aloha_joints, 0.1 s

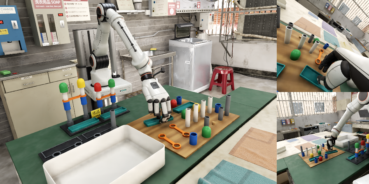R joints -6 25 109 -39 13 41, 707 60 862, 2 1 -100, 100 -10 2, 22, tips 21 45 176, 34 88 178, 9 88 177, -14 57 94, -30 55 85. Torso joints 478. Base. Camera 1417 -451 1317, -82 46 -34, 50 86 -6
[-0.098, 0.430, 1.895, -0.674, 0.226, 0.711, 0.16, 0.021, 0.045, 0.176, 0.034, 0.088, 0.178, 0.009, 0.088, 0.177, -0.014, 0.057, 0.094, -0.030, 0.055, 0.085, 0.478, 0.000, 0.000, 0.000]

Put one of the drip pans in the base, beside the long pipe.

[-0.098, 0.450, 1.895, -0.720, 0.213, 0.763, 0.16, 0.022, 0.045, 0.176, 0.034, 0.088, 0.178, 0.009, 0.088, 0.178, -0.014, 0.057, 0.094, -0.029, 0.056, 0.085, 0.478, 0.000, 0.000, 0.000]
